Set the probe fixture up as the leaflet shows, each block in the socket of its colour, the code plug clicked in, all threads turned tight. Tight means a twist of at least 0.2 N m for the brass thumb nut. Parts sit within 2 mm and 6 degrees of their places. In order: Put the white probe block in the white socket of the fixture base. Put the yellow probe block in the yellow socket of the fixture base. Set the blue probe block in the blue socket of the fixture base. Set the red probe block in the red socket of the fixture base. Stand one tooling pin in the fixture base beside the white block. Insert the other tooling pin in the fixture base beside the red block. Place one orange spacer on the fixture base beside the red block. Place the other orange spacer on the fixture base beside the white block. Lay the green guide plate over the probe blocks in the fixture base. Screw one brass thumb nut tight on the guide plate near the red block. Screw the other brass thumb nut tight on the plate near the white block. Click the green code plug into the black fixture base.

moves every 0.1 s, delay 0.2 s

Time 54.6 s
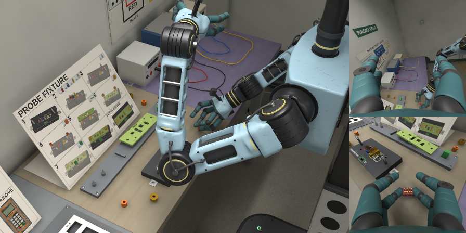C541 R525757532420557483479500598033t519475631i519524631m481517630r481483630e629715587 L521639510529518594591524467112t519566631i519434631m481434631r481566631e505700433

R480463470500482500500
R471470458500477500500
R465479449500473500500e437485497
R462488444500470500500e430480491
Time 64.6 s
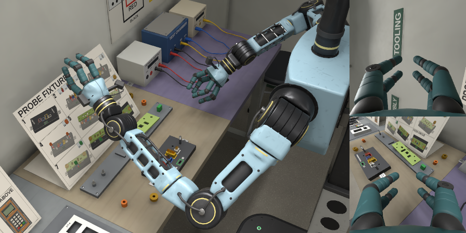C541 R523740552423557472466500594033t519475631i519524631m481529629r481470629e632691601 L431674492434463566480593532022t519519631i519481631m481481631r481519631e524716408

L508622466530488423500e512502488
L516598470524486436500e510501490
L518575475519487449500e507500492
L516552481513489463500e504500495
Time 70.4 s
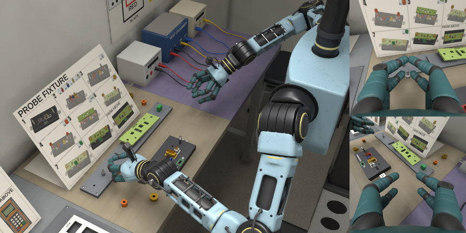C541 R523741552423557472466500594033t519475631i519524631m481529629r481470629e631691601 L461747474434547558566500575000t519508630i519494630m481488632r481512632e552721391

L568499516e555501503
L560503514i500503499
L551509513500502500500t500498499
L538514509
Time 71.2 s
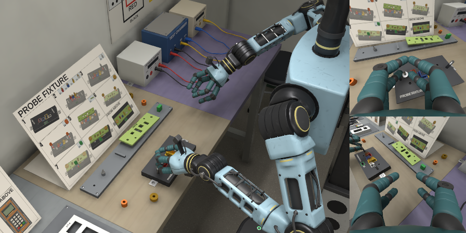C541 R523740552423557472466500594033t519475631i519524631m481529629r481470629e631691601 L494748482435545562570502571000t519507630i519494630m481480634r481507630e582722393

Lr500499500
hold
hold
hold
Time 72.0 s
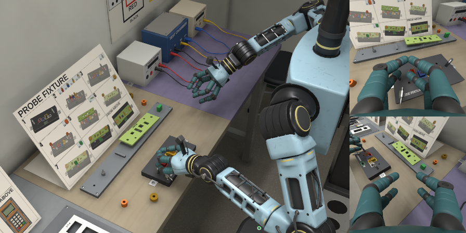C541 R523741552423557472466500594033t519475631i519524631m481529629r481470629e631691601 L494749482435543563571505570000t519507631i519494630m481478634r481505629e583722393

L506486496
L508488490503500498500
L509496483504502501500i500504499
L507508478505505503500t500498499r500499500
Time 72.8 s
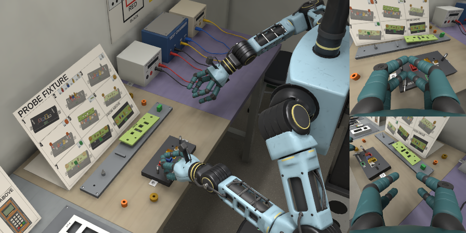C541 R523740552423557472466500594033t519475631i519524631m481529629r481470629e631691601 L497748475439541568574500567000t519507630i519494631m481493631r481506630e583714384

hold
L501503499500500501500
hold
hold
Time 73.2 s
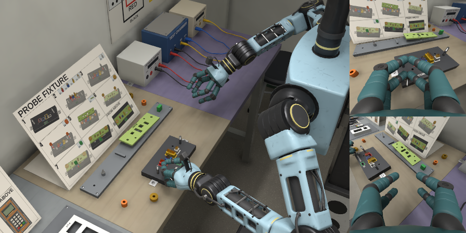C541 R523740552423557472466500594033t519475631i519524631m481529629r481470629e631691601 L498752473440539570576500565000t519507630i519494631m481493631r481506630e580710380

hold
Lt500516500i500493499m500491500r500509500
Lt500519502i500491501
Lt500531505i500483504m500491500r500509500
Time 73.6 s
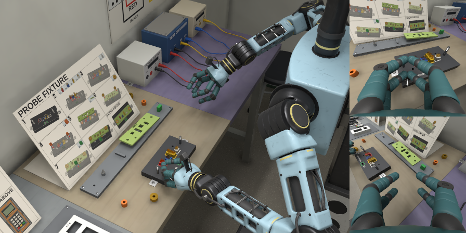C541 R523740552423557472466500594033t519475631i519524631m481529629r481470629e631691601 L498753473440539570576500565000t519508630i519494631m481493631r481506630e580710381

Lt500531502i500483504m500492501r500509501
Lt500531499i500483503r500506501
Lt500531494i500483502
Lt500531490i500482501
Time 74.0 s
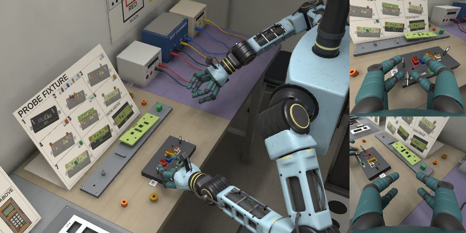C541 R523740552423557472466500594033t519475631i519524631m481529629r481470629e631691601 L498753473440539570576500565054t519546634i519476634m481482631r481518631e580710381

Lt500527489i500482500
Lt500521490i500482499
Lt500514492i500482498
Lt500511493i500482497
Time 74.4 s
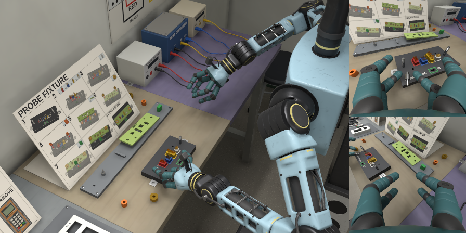C541 R523740552423557472466500594033t519475631i519524631m481529629r481470629e631691601 L498753473440539570576500565103t519578624i519459635m481480631r481519631e580710381

Lt500507495i500483495
Li500483494
Li500483493
Li500483492
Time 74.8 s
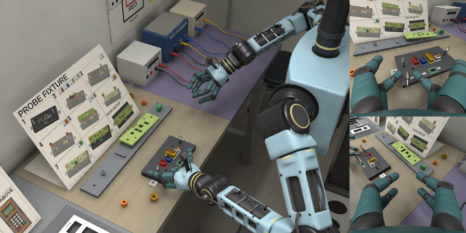C541 R523740552423557472466500594033t519475631i519524631m481529629r481470629e631691601 L498753473440539570576500565112t519592616i519439632m481480631r481519631e580710381

Li500485492
Li500488493
Li500491495
Li500493496
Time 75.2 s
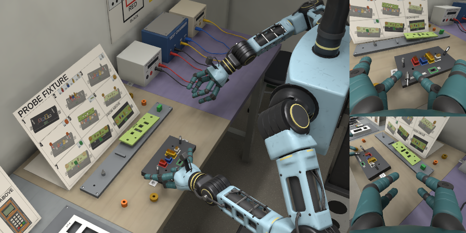C541 R523741552423557472466500594033t519475631i519524631m481529629r481470629e631691601 L498753473440539570576500565112t519592615i519421623m481480631r481519631e580710381

Li500494496
Li500494495
hold
hold
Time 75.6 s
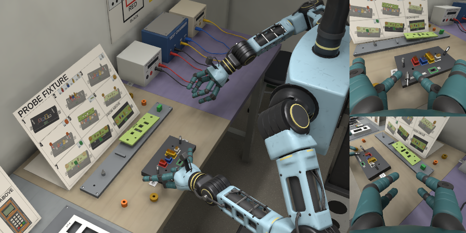C541 R523741552423557472466500594033t519475631i519524631m481529629r481470629e631691601 L498753473440539570576500565112t519592615i519411618m481480631r481519631e581710381

L500504500i500499499
L500507500500499500500
L500508500
L501507500
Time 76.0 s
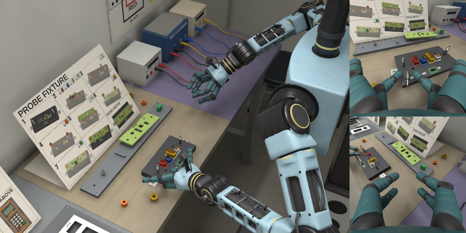C541 R523741552423557472466500594033t519475631i519524631m481529629r481470629e631691601 L498753473440539570576500565112t519592615i519408615m481480631r481519631e580710381

L501507500
L501508499
hold
hold
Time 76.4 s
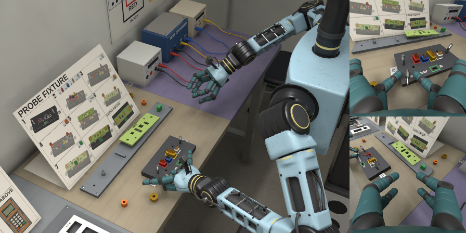C541 R523741552423557472466500594033t519475631i519524631m481529629r481470629e631691601 L498756473439539569575500566112t519592615i519409615m481480631r481519631e581712382

hold
L501501500r500501500
hold
Lr500502500
Lm500506499r500497501
Lm500508498r500492498
hold
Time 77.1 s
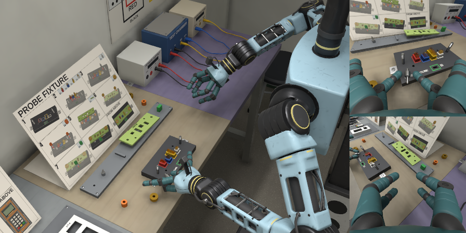C541 R523741552423557472466500594033t519475631i519524631m481529629r481470629e631691601 L498757474439539569575500566112t519592615i519409615m481480631r481519631e581712382

hold
Lm500507498r500499500
Lm500506498r500503501
hold
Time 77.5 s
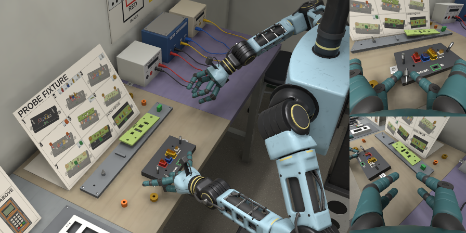C541 R523741552423557472466500594033t519475631i519524631m481529629r481470629e631691601 L498757473439539569575500566112t519592615i519409615m481481631r481513629e581712382

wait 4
L501500500
hold
hold
hold
Lm500507498r500493497
Lm500508498
hold
hold
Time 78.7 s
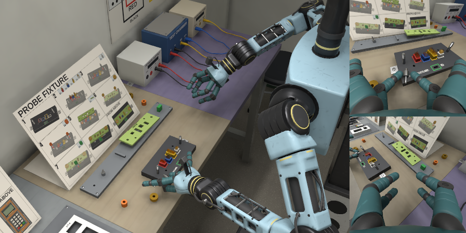C541 R523741552423557472466500594033t519475631i519524631m481529629r481470629e631691601 L497757473439539569575500566112t519592615i519409615m481482631r481512629e581712382

Lr500497499
Lr500496499
Lr500495498
hold
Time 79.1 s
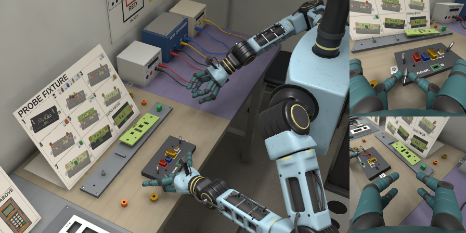C541 R523741552423557472466500594033t519475631i519524631m481529629r481470629e631691601 L497757473439539569575501566112t519592615i519409615m481482631r481508627e581712382

Lm500508497
hold
hold
L502498500
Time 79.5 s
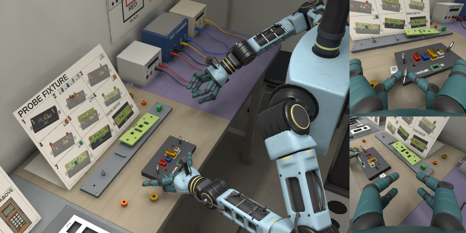C541 R523740552423557472466500594033t519475631i519524631m481529629r481470629e631691601 L498757473439539569575500566112t519592615i519409615m481482631r481507627e581712382

L502496500r500497499
L501495500
L501494500
Lr500496498
Lr500495498
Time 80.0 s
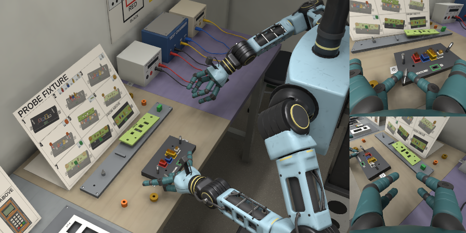C541 R523741552423557472466500594033t519475631i519524631m481529629r481470629e631691601 L498756473439539569575500566112t519592615i519409615m481483631r481508628e581712382

hold
hold
L501492500
L500485502498500498500
L497478508494499495500
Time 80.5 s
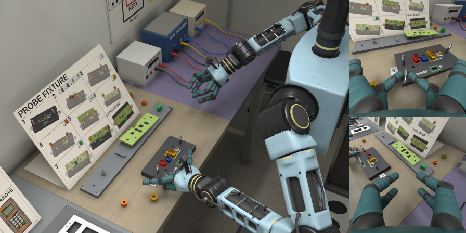C541 R523741552423557472466500594033t519475631i519524631m481529629r481470629e631691601 L498755473440539569575500566112t519592615i519409615m481483631r481508628e581711382

L493476516489498491500e487518513
L489477526484497486500e468534526
L485481534480496482500
L483486539476495479500
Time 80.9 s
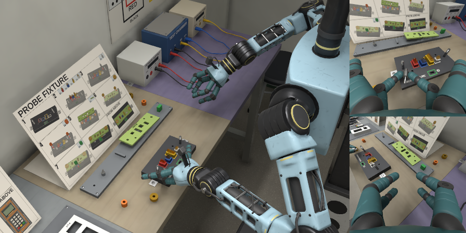C541 R523740552423557472466500594033t519475631i519524631m481529629r481470629e631691601 L496749477442548565575500566112t519592615i519409615m481483631r481508628e578716385

L482490540474495478500
L484493539474495477500
L487495537474495476500
L493496535474496476500
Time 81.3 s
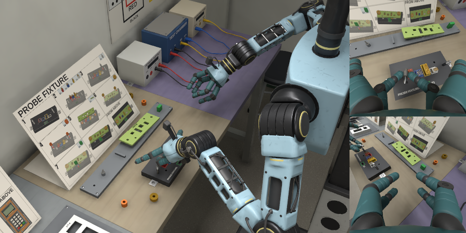C541 R523741552423558472466500594033t519475631i519524631m481529629r481470629e631691601 L491746489452575547571501570112t519592615i519409615m481483631r481508628e554730406

L497498533474496476500
L503499530474496475500e450481573
L509501529475497475500e440463552
L513504525476496475500e434449536
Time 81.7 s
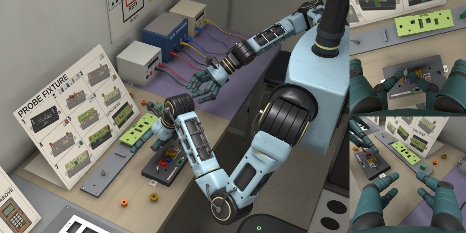C541 R523741552423558472466500594033t519475631i519524631m481529629r481470629e631691601 L489747499470593523568504573112t519592615i519409615m481483631r481508628e538731426

L514507520476495476500e440444530
L513511515478494477500e457450533
L513513514480494478500e475460538
L512517512484495481500e488471537
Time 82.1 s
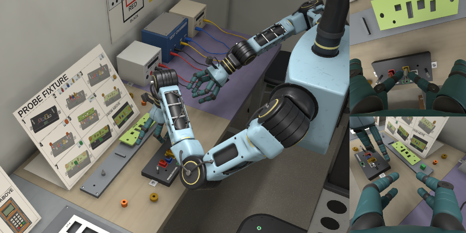C541 R523741552423557472466500594033t519475631i519524631m481529629r481470629e632691601 L494749509500600491567507574112t519592615i519408615m481483631r481508628e516714445

L510521509487496484500e495478534
L506521505491497489500e498484524
L503519502e498488515
L501513500
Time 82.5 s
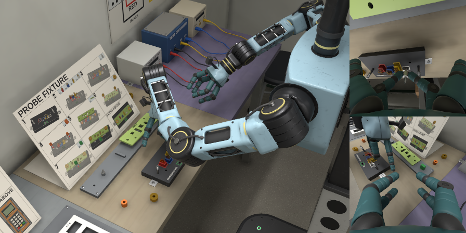C541 R523741552423557472466500594033t519475631i519524631m481529629r481470629e632691601 L498754512519595474564508576112t519592615i519408615m481483631r481508628e513707454

hold
hold
hold
hold
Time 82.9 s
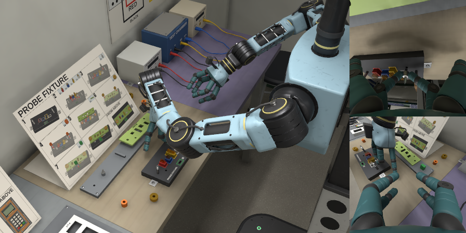C541 R523741552423557472466500594033t519475631i519524631m481529629r481470629e632691601 L498759513524592470564508577112t519592615i519408615m481483631r481508628e512704458

L501501498500500499500
L502502498e498497500
L502503498e497496500
Le497495500
L501501499501500499500
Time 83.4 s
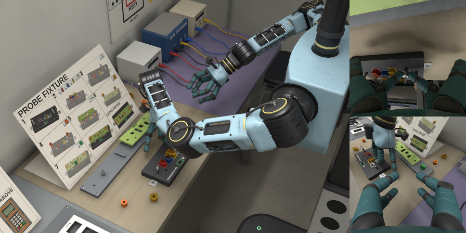C541 R523741552423557472466500594033t519475631i519524631m481529629r481470629e632691601 L499760513525592470564508577112t519592615i519408615m481483631r481508628e512704458

hold
hold
hold
hold
